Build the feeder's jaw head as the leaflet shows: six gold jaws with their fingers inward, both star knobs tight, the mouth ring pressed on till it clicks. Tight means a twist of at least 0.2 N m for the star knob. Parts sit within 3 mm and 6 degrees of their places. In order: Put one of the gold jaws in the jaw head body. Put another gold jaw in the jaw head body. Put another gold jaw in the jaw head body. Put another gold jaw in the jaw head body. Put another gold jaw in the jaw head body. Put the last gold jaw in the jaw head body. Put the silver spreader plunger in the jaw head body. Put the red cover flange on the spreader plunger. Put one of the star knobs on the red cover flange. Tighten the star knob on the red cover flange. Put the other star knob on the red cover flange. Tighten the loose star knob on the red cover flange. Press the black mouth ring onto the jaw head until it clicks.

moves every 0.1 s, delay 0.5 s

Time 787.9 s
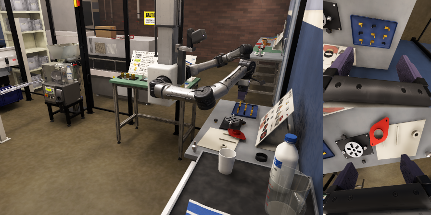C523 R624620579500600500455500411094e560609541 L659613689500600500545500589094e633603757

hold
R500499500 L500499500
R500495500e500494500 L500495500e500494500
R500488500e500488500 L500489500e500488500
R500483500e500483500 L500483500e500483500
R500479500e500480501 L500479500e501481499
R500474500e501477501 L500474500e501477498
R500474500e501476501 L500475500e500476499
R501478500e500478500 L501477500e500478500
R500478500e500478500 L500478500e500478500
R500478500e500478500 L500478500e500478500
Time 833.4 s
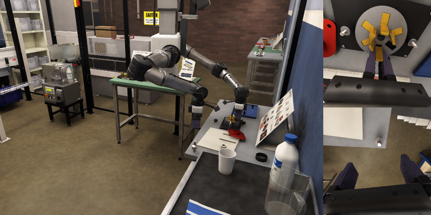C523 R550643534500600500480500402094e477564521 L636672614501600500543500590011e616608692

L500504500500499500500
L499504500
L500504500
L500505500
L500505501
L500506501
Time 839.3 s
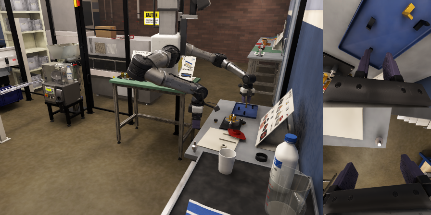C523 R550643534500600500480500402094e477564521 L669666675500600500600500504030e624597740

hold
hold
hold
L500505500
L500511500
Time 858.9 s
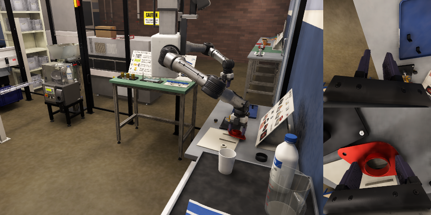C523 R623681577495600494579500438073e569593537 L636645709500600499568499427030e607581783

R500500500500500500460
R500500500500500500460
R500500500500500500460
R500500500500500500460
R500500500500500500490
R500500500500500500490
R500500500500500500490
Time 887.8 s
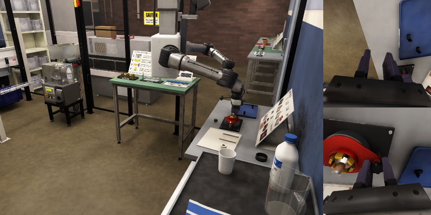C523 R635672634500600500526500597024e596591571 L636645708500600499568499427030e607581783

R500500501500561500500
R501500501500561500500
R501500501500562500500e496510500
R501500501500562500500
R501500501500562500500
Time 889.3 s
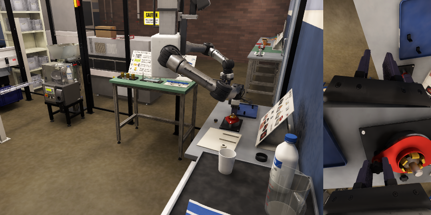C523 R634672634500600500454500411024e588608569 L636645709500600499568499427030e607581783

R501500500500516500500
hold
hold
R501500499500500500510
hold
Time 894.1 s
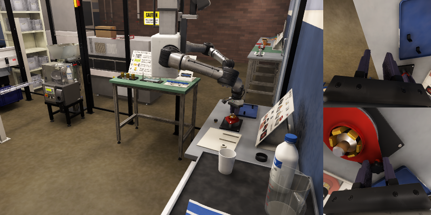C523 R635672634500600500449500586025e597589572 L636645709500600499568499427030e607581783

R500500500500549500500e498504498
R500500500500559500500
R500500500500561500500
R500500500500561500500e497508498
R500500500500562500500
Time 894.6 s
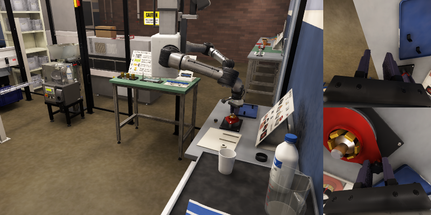C523 R635672634500600500459500591024e597589572 L636645709500600499568499427030e607581783

R500500500500561500500
R500500501500561500500e497508499
R500500501500562500500
R500500501500562500500
R500500501500562500500e496510499
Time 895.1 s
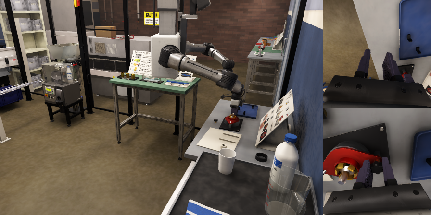C523 R635672634500600500556500583024e595593570 L636645708500600499568499427030e607581783

R501500501500561500500
R501500501500561500500
R501500501500561500500e495511500
R501500501500561500500
R501500500500561500500
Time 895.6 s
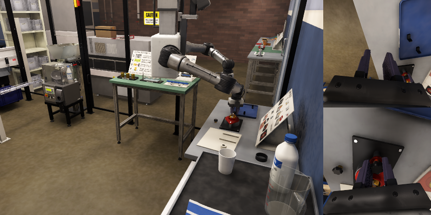C523 R634672634500600500599500485024e593598569 L636645708500600499568499427030e607581783

R501500500500562500500e495511500
R501500500500562500500
R501500500500562500500
R501500500500562500500e493514501
R501500500500561500500
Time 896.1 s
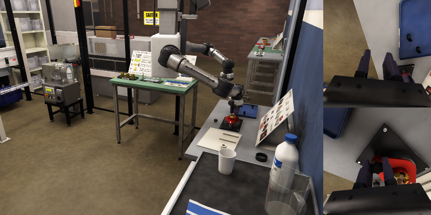C523 R634673634500600500530500405024e590604569 L636645708500600499568499427030e607581783

R501500500500560500500
R501500500500548500500e494510502
R501500499500532500500
R501500499500516500500
R500500499500506500500
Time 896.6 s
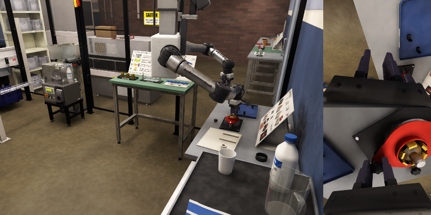C523 R634673634500600500427500432024e587611569 L636645709500600499568499427030e607581783

hold
hold
R500500499500500500510
hold
hold
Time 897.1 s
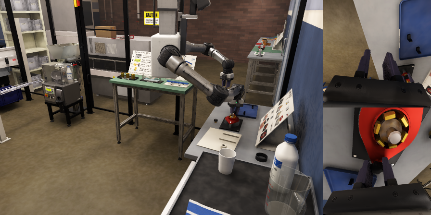C523 R634673634500600500400500499024e584615570 L636645709500600499568499427030e607581783

R500500500
R500500501500499500500
R500500501500493500500
R500500500500484500500
R500500500500467500500
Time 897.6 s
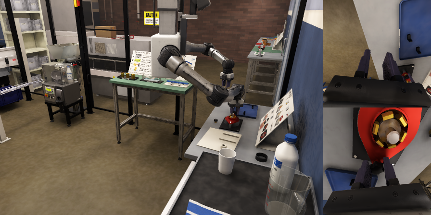C523 R634673634500600500400500500033e584616570 L636645709500600499568499427030e607581783

R500500500500451500500e507487497
R501500500500441500500
R501500499500439500500
R500500500500439500500e507485498
R500499500500438500500
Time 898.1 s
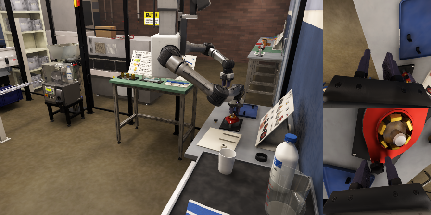C523 R634673634500600500401500483034e585615570 L636645708500600499568499427030e607581783

R500499500500438500500
R500500500500438500500e506487500
R500500500500439500500
R500500500500439500500
R500500500500438500500e506488502
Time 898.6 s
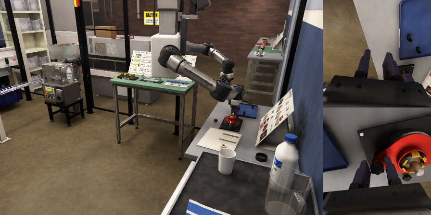C523 R635673634500600500467500406034e588608569 L636645709500600499568499427030e607581783

R500500501500438500500
R500499500500438500500
R499500500500439500500
R500500500499439500500e506488503
R500500500499439500500
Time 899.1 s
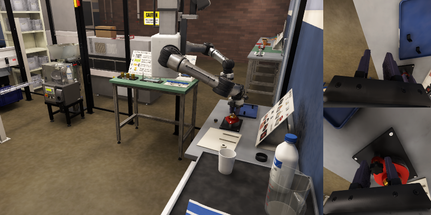C523 R635673634500600500571500430034e591602569 L636645709500600499568499427030e607581783

R501499500500438500500
R500500500500438500500e504492503
R500500500500439500500
R500500500500439500500
R500500500500439500500e504491503
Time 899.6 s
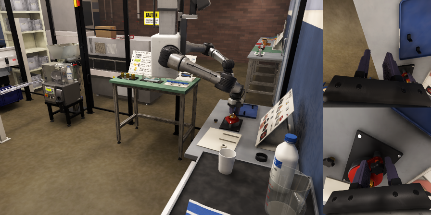C523 R635673634500600500594500534034e594596570 L636645708500600499568499427030e607581783

R500500500500439500500
R500499500500452500500
R500500500500469500500
R500500500500484500500
R500500500500494500500
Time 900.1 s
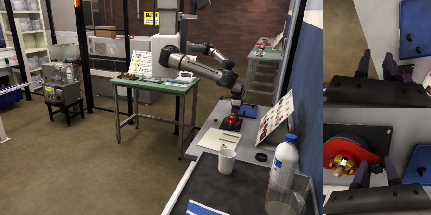C523 R635673634500600500511500599034e596592571 L636645709500600499568499427030e607581783

hold
hold
R500500500500500500466
hold
hold
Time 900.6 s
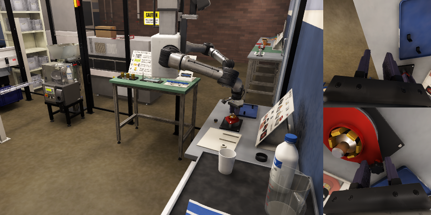C523 R635673634500600500450500586034e597589572 L636645708500600499568499427030e607581783

hold
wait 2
R500500500500501500500
R500500500500511500500
R500500500500524500500e500500500
R500500500500539500500
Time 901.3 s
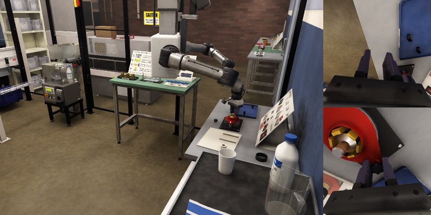C523 R635673634500600500449500586024e597589572 L636645709500600499568499427030e607581783

R500500500500552500500
R500500500500559500500e497507498
R500500500500562500500
R500500500500562500500
R500500500500561500500e497508498
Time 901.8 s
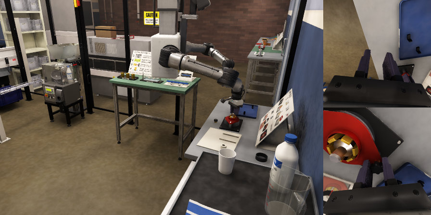C523 R635673634500600500471500596024e597589572 L636645709500600499568499427030e607581783

R500500500500561500500
R500500500500562500500
R500500500500562500500e496509498
R500500500500561500500
R501500500500561500500
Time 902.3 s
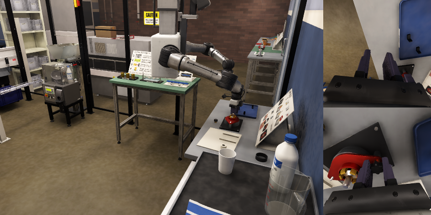C523 R635673634500600500571500570024e595593570 L636645708500600499568499427030e607581783

R501500500500561500500e495511499
R501500500500561500500
R501500500500562500500e495510499
R501500500500562500500
R501500500500562500500
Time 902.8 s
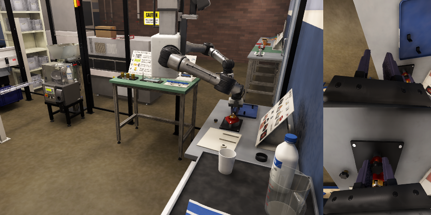C523 R634673634500600500594500467024e593598569 L636645709500600499568499427030e607581783

R501500500500561500500e494511499
R501500500500561500500
R501500500500552500500
R501500500500540500500
R501500500500533500500
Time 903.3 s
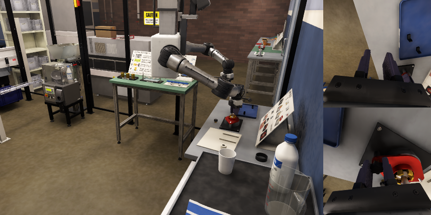C523 R634673634500600500511500401024e590604569 L636645709500600499568499427030e607581783

R501500500500529500500e498504501
R501500500500524500500
R501500500500519500500
R501500500500512500500
hold
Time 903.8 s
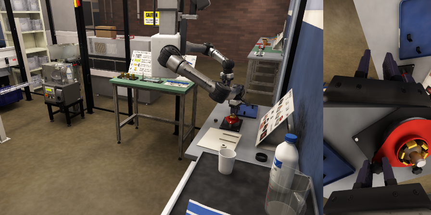C523 R634673634500600500428500430024e587610569 L636645709500600499568499427030e607581783

hold
R500500500500503500510
hold
hold
hold
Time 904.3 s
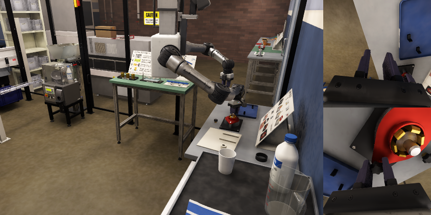C523 R634673634500600500411500455024e586612570 L636645708500600499568499427030e607581783

hold
hold
hold
hold
R500486500500500500508
R500469500
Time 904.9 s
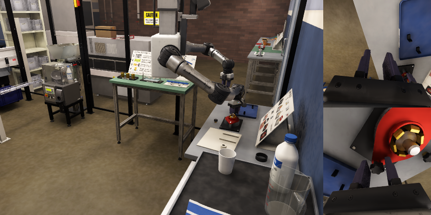C523 R635673634500600500410500457034e586612569 L636645709500600499568499427030e607581783

R501452499500499500500
R498444499500494500500e509472490
R489451498500476500500e506471486
R479467496500456500500e501476483
R473488494500445500500e496485482
R471502494500440500500e493491483
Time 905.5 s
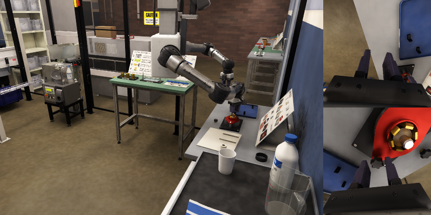C523 R634667634500600500409500458034e587610568 L636645709500600499568499427030e607581783

R471510494500439500500e492495485
R472513494500440500500e492496487
R472514494499441500500e493496488
R472514494499440500500e494495489
R472517494500440501500e494497491
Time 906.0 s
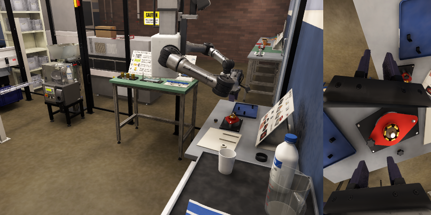C523 R627646632501600500444501417042e588598560 L636645708500600499568499427030e607581783

R472522494500442501500e493499491
R475536495500448500500e493507495
R480547496500458500500
R488546497500476500500
R496537499500491500500
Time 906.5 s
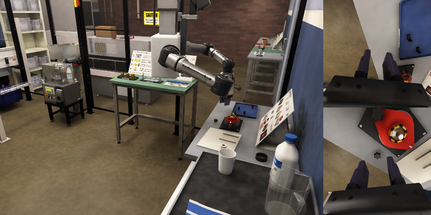C523 R612653629501600500549500413042e584595553 L636645709500600499568499427030e607581783

R500521500
hold
hold
hold
hold
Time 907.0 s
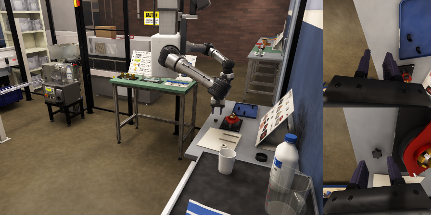C523 R601672627500600501597500476042e581600551 L636645709500600499568499427030e607581783

R500504500
R500509500
R500512499
R500512499
R500511499500501500500
R500510500
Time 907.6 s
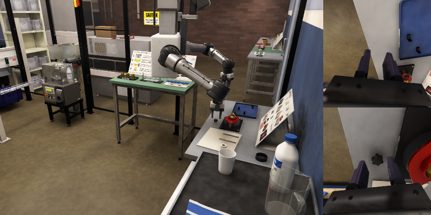C523 R601677627500600501597500478042e580603553 L636645708500600499568499427030e607581783

R500506500
hold
hold
R500500499500500500460
R500500500500500500460
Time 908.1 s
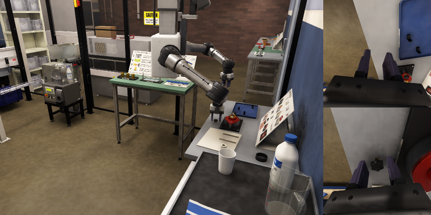C523 R601683626500600501597500477042e579606553 L636645708500600499568499427030e607581783

R500500500500500500460
R500500500500500500462
hold
hold
hold
hold
